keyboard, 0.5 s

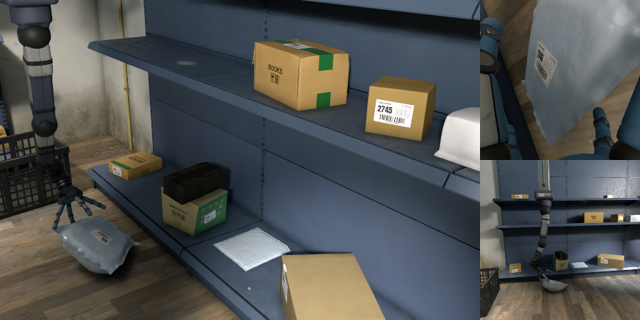R -644 1031 1863, 48 76 -43, -57 64 51, 150, tips 0 -86 147, 114 0 129, 1 85 147, -115 0 129. Base. Camera 1217, 0 38 93, 100 -1 0

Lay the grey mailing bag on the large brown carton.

> d15 r6 s3 q2 j4 middle -1 1 0
